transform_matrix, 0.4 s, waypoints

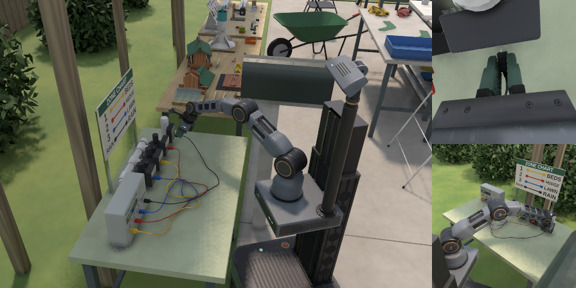R 474 -522 893, 43 -18 -89, -39 -92 0, 13. Base. Camera 752 1290 2061, -21 -80 -56, -97 25 2
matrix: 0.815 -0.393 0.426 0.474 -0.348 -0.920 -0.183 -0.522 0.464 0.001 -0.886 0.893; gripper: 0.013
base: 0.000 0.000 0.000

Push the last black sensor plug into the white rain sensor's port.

matrix: 0.811 -0.405 0.421 0.485 -0.362 -0.914 -0.183 -0.527 0.459 -0.004 -0.888 0.893; gripper: 0.000
